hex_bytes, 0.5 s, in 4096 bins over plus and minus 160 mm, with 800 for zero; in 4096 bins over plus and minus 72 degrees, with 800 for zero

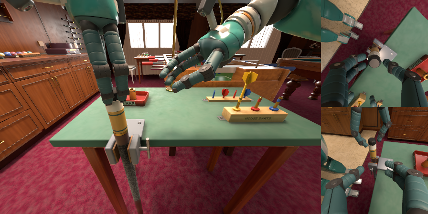R 26 63 224, -79 57 -21, -26 0 97, 47, tips 0 -33 145, 12 32 146, -12 32 146. L -91 70 186, 0 100 -2, -54 2 84, 38, tips 0 28 145, 12 -27 147, -12 -27 147. Base. Head -8 30. Camera 229, 0 49 87, 100 0 0

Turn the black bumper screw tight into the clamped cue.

800800800800800800A068008008008008008008008008008028007FC7FF80282FF378007847F48008747F58008767F5800800800800800
